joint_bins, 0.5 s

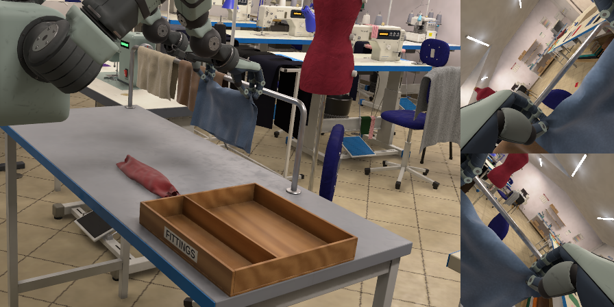R joints 140 12 38 113 39 26 2, 582 -98 1064, 36 1 -93, 93 2 36, 0, tips 13 36 103, 17 46 105, 4 46 105, -10 41 101. L joints 136 14 42 111 43 28 0, 588 94 1064, 38 -1 -93, -93 1 -38, 0, tips 13 -36 103, 17 -47 105, 3 -48 104, -10 -49 101. Torso joints 748. Base. Camera -320 -1207 1354, 59 75 -30, 80 -59 9

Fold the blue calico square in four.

103 123 124 125 126 150 131 0 128 128 128 128 128 128 128 128 128 128 128 128 107 122 120 124 119 142 129 1 128 128 128 128 128 128 128 128 128 128 128 128 129 128 128 128
